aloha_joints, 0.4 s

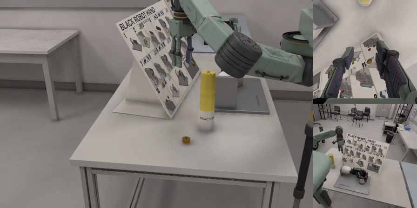R joints -55 106 61 111 63 109 159, 616 -29 223, 0 0 -100, 69 72 0, 44. Torso joints 619. Base. Camera 512 1155 609, 15 -89 -43, -99 -16 -2
[-0.960, 1.856, 1.070, 1.937, 1.095, 1.906, 2.773, 0.37, 0.619, 0.000, 0.000, 0.000]

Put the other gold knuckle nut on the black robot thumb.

[-1.208, 1.839, 1.170, 1.974, 1.159, 1.816, 2.686, 0.37, 0.618, 0.000, 0.000, 0.000]
